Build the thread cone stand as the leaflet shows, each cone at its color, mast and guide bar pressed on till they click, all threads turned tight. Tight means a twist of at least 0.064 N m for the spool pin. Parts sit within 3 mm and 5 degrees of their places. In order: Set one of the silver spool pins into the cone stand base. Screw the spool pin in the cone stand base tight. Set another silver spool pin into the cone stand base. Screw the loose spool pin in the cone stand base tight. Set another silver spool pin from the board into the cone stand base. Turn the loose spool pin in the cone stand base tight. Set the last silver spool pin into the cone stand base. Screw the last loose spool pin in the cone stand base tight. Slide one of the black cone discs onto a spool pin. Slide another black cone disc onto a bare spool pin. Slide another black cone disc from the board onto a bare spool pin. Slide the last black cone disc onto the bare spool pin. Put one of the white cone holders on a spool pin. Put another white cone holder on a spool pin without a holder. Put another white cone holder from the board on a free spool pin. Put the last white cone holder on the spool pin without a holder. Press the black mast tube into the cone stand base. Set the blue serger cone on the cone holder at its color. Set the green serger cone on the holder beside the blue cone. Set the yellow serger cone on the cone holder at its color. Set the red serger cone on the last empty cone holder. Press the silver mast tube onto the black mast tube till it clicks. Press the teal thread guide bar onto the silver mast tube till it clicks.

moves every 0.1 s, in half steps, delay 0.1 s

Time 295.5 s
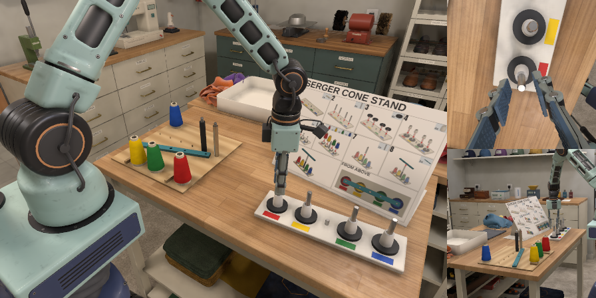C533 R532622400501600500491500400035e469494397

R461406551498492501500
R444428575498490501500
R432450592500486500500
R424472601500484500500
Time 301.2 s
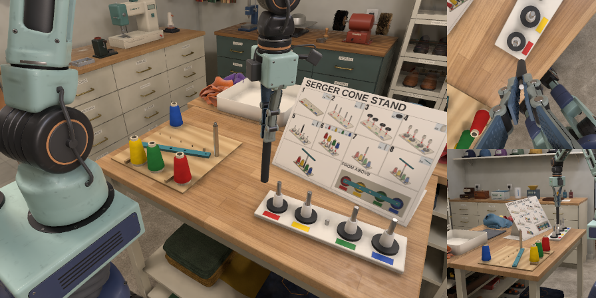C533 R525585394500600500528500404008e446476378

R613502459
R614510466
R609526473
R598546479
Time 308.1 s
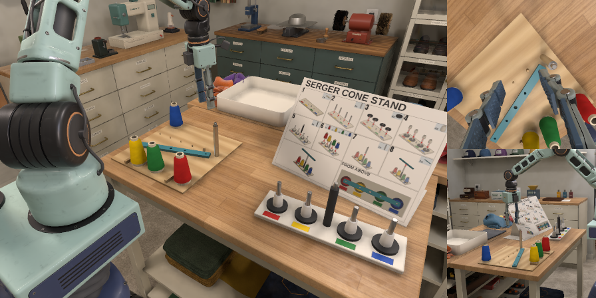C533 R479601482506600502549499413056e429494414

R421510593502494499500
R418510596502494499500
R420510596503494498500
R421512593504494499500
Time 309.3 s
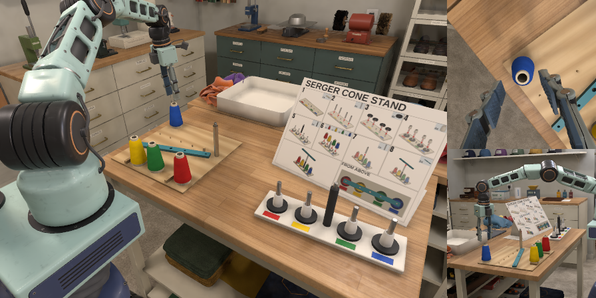C533 R445611523507600505557500418056e420525435

R502502499
R500514500
R500530500
R502544499
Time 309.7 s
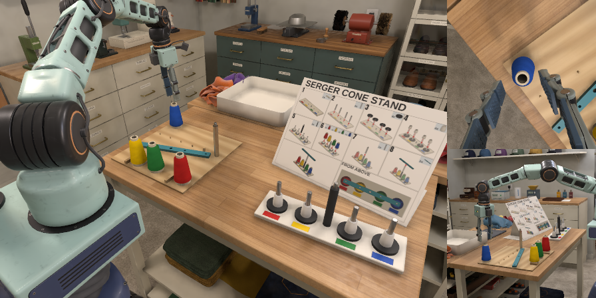C533 R445612523507600505557500418056e420525435

R502550499
R500546500
R500536500500500500472
R500520500
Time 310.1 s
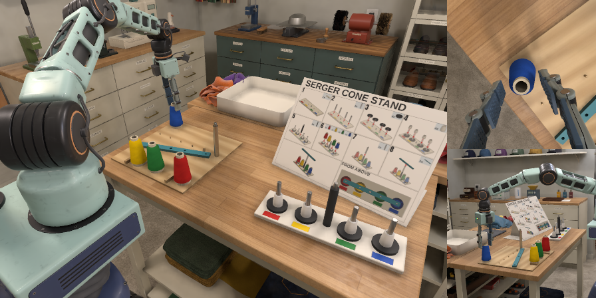C533 R445623523507600505557500418056e420529437

R500508500
R500502500
hold
hold
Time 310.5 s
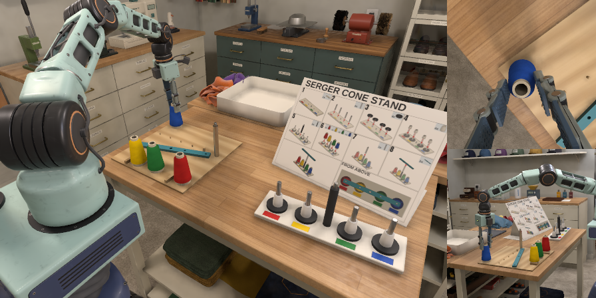C533 R445625523507600505557500418040e420530437

hold
hold
R500480500
R502454499
R503422495
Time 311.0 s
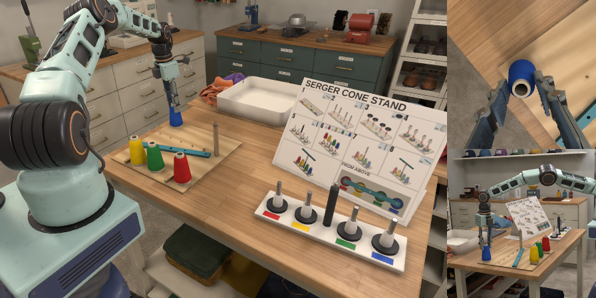C533 R445624522507600505557500418040e420530437

R508404481e491446476
R520410451
R532424421
R543446400499502498500
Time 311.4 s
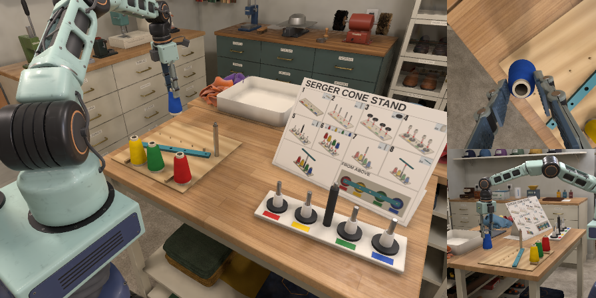C533 R448606518507600505557500418040e419517431

R548462393
R553478392497502500500
R557484391
R560488392497502500500
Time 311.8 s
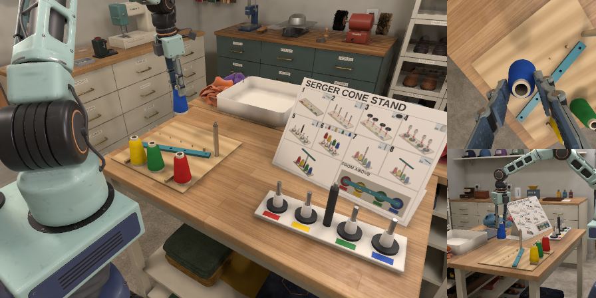C533 R456597498508600506556501417040e418497416

R561488393497504500500
R563488396
R568490395e522462444
R569490397500502500500e520468448
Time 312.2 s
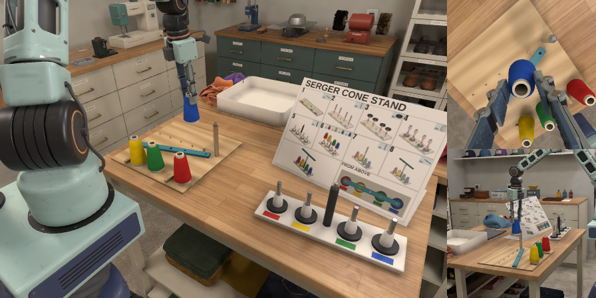C533 R470594472508600505554500416040e423485402

R569488400e524472450
R573488402497502500500
R575490405497502500500
R579490407499504498500
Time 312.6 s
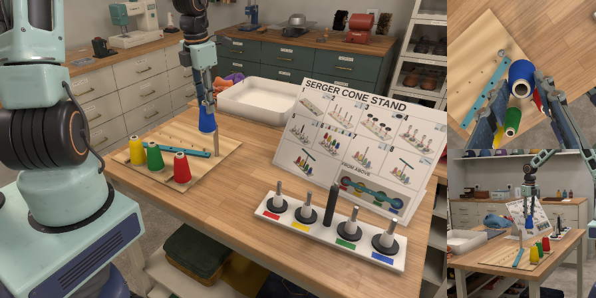C533 R483592453508600506554501416040e428478390

R581488408
R583488409
R585488410498502501500
R585490415
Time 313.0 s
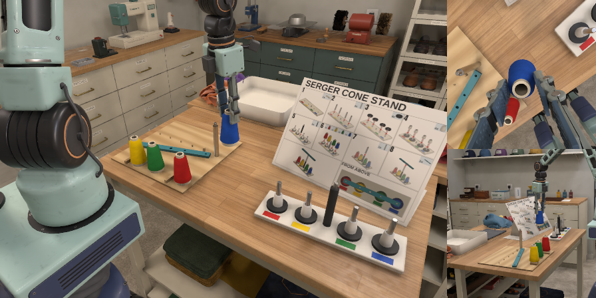C533 R503590429508600505552500415040e435475383

R590490417499502498500
R592490417499504498500
R593488421
R595488423499502498500e549518517
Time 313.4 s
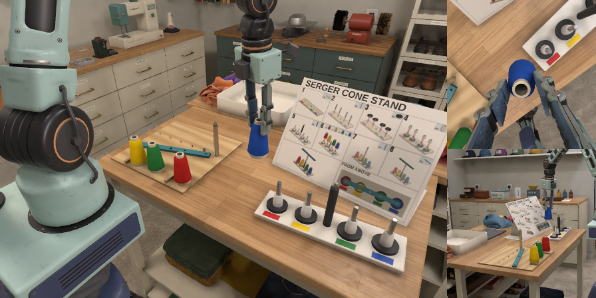C533 R522588411507600504550500414040e443476382

R596490424499502498500
R598490428
R602490429499502498500
R600490433
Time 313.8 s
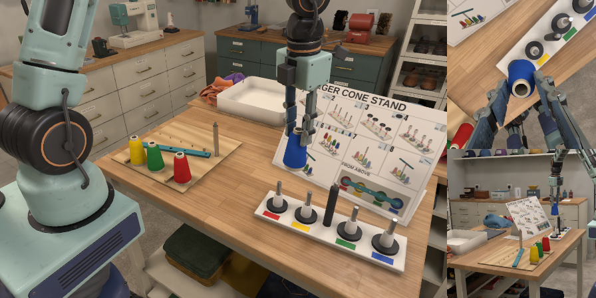C533 R542585394507600504549500413040e456481385

R603490434500502497500
R606494437500504497500
R608500437
R608510443e594568480
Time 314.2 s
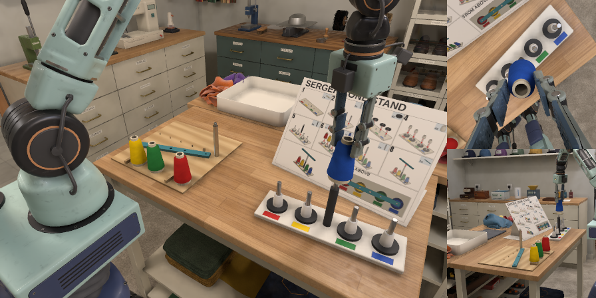C533 R564583379507600504548500412040e475491383

R603522447500502497500e591576474
R588544456e577572472
R565562469e559564479
R536560484
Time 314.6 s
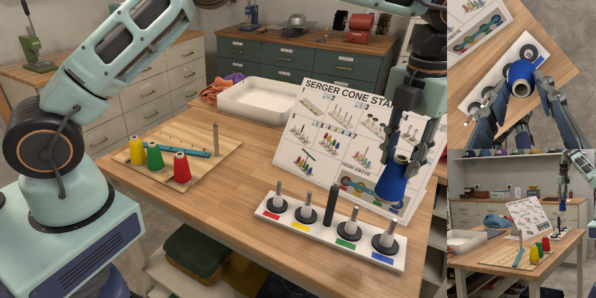C533 R585589367506600503547500412040e494507377

R513546497
R500522503
hold
hold
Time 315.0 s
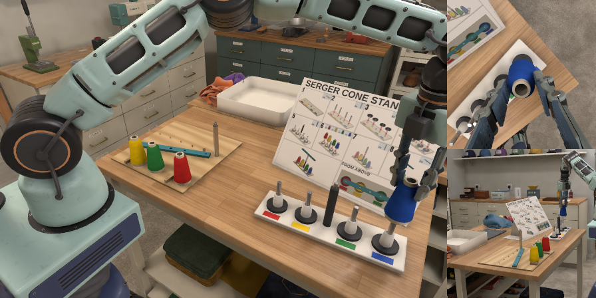C533 R590599365508600503547500411040e499513376

R500500500
R500502500
R500516500
R500532500
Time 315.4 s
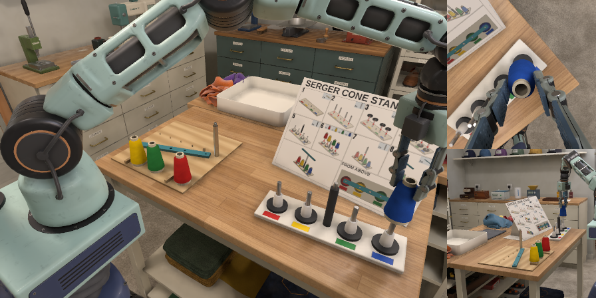C533 R590599365508600503547499412040e499513376

R500548500
R502554499
R500558500
R500558500
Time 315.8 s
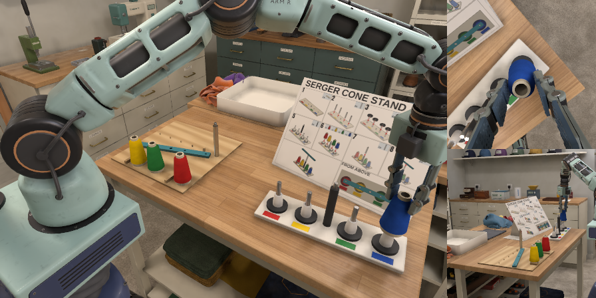C533 R590610365508600503547499412040e501516377

R500550500
R500536500500500500514
R500522500
R500510500
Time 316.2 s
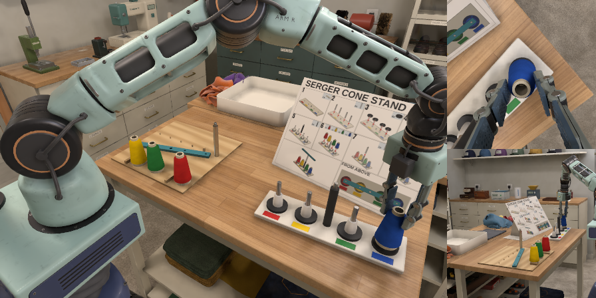C533 R590620365508600503547500412043e503520377

hold
hold
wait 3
R500476500
R498450501
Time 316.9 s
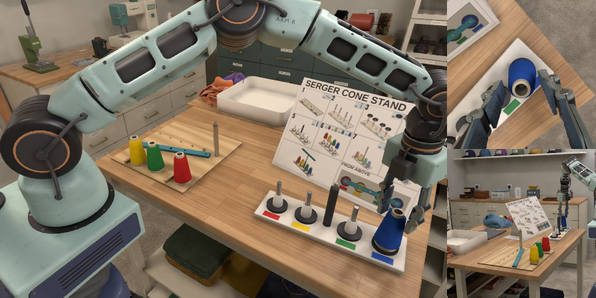C533 R590621365508600503547499412054e503521377

R497422502
R488408507500502500503e475460507
R459414522
R427434537500500503500
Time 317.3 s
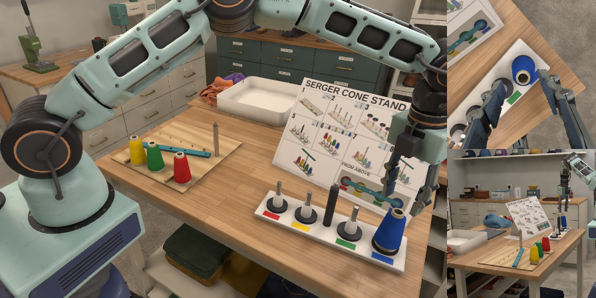C533 R590608366508600503546499411054e499514377

R406458549
R395480555
R391496558498498504500
R391502558e418450529
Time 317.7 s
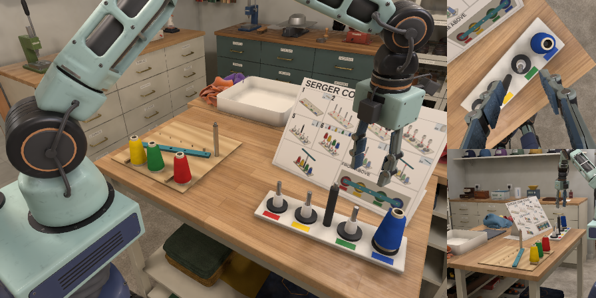C533 R571596376508600503546499411057e482497384

R391508558498500504500
R389508560
R391508556498500504500
R391508556
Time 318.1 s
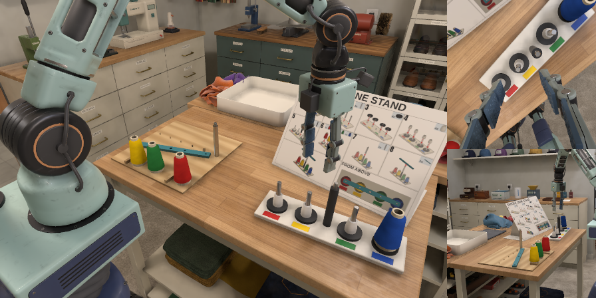C533 R547596389507600502547499412057e464487389

R392510557
R391508558500498503500
R391508558498498504500e434480491
R391508558e440484489
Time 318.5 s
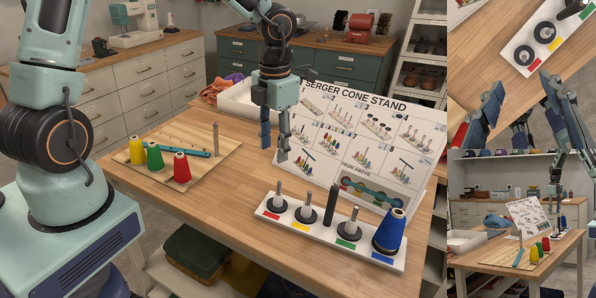C533 R524598401506600502547499412057e448479386

R391508558e446484484
R392508557501500504500e452486482
R392508557
R391508558500500503500
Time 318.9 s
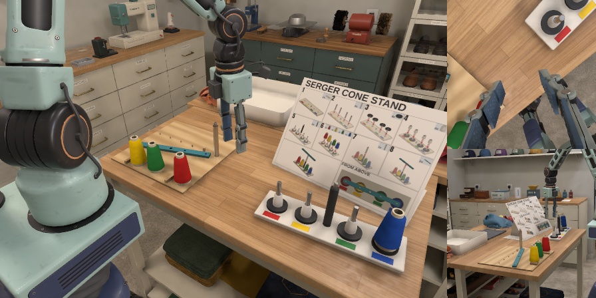C533 R501600414504600501547499412057e435476383

R389508557498500504500
R392508557
R393508559500498503500
R389508560
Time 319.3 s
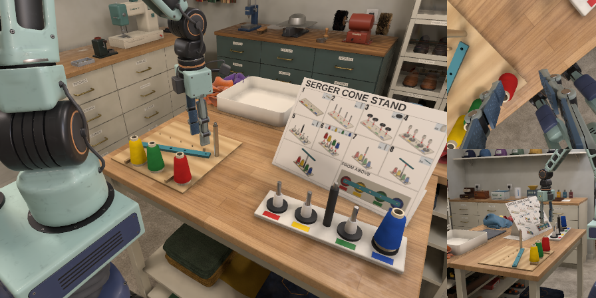C533 R477602427503600500547499412057e427474381

R391508556500500503500
R394510556501500504500
R400516554e461514528
R410524548
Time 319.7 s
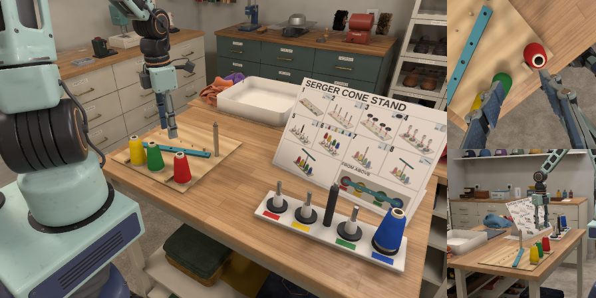C533 R453604440502600500548499412057e420475383

R439532533500500503500
R470534516
R492522506
hold
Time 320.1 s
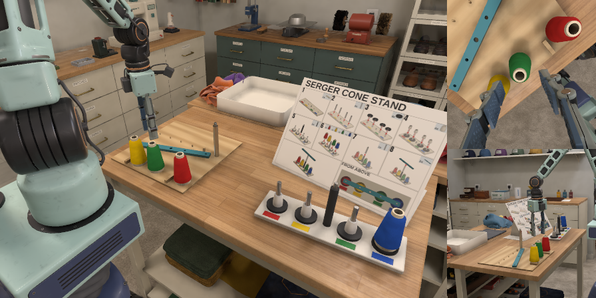C533 R439610448501600499548499412057e413479390

hold
R500500500
R500502500
R500514500
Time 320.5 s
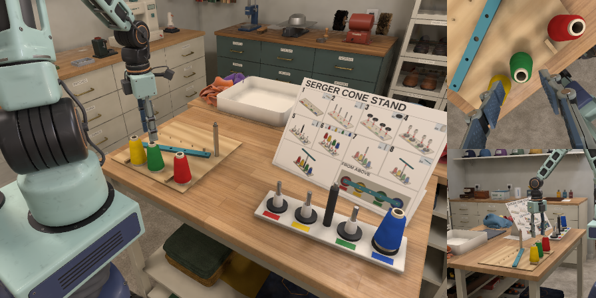C533 R439611448500600500548500412057e413479391

R500530500
R500544500
R501550502
R500546500
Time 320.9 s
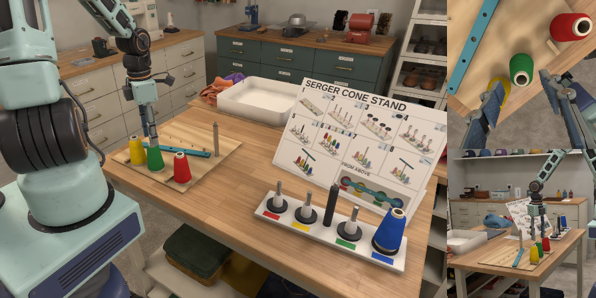C533 R439617448500600500548500412057e413482395

R500536500500500500471
R500520500
R500508500
hold
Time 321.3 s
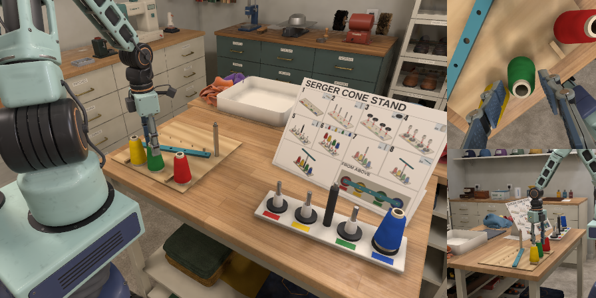C533 R439625448500600500548499412050e413485401

hold
hold
hold
R503478500
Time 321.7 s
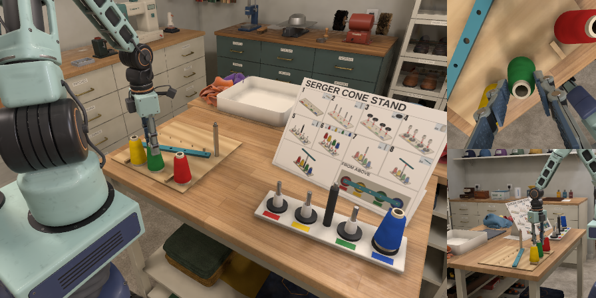C533 R439625448500600500548500412040e413485401

R513454500
R542432502
R574426503500502500500
R600436500500504500500
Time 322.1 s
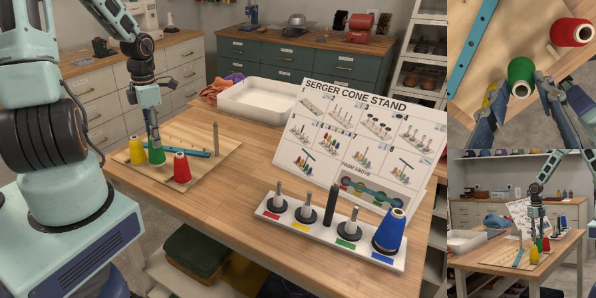C533 R443616448501600500548500412040e415481396

R612450496500506500500e533496497
R619460493
R621468489499504498500
R622472483500506497500
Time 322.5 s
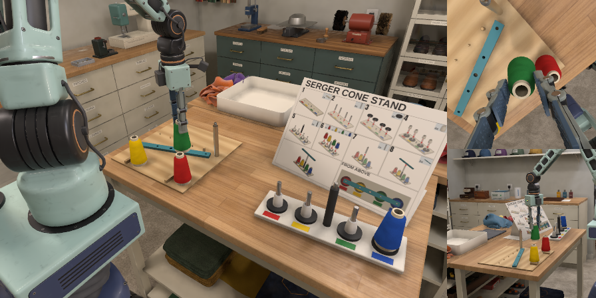C533 R466604447500600500545500411040e423480393

R621474479500506497500
R620476471502504499500
R621474466500504500500
R617474458499506498500
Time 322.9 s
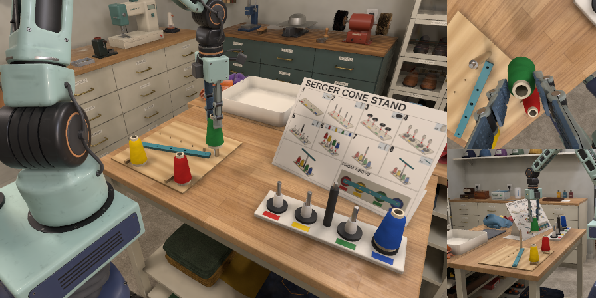C533 R489599443500600500542500409040e434482396

R612474452500506497500
R609474447500504497500e550516509
R608474443500504500500
R606474437500506500500
